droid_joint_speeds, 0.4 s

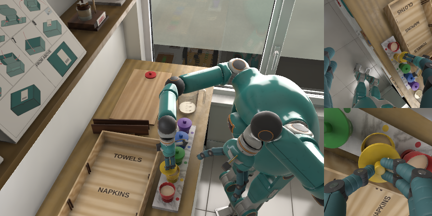R joints 106 23 -63 73 87 -100 -16, 503 58 131, 0 0 -100, 4 100 0, 7, tips 0 -12 145, 12 12 146, -12 12 146. L joints 124 93 -56 88 -68 111 -29, 440 367 438, 34 -17 -93, 40 -86 31, 126, tips 0 75 145, 12 -74 147, -12 -74 147. Torso joints 445. Base. Camera 722 814 1170, -19 -71 -67, -96 29 -3

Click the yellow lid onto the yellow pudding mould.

[-0.07, 0.00, -0.05, 0.20, -0.04, 0.00, 0.17, 1.00, 0.000, 0.000, 0.000, 0.000, 0.000, 0.000, 0.000, 0.000, 0.000, 0.00, 0.00, 0.00, 0.00, 0.00, 0.00, 0.00, 0.00, 0.000, 0.000, 0.000, 0.000, 0.000, 0.000, 0.000, 0.000, 0.000, 0.000, 0.000, 0.000, 0.000]
